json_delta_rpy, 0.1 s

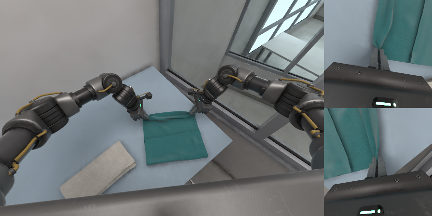R 534 -215 848, 1 36 -93, 100 0 1, 3. L 532 37 847, 2 -36 -93, -100 -1 -2, 4. Base. Head -6 56. Camera 121 -8 1530, 55 -6 -83, -10 -99 0

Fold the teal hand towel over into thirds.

{"right": {"position": {"x": -5.5, "y": -0.4, "z": 5.9}, "rotation": {"roll": 0.6, "pitch": -1.1, "yaw": -0.1}}, "left": {"position": {"x": -5.4, "y": -1.0, "z": 5.3}, "rotation": {"roll": -0.3, "pitch": -1.1, "yaw": 0.1}}}
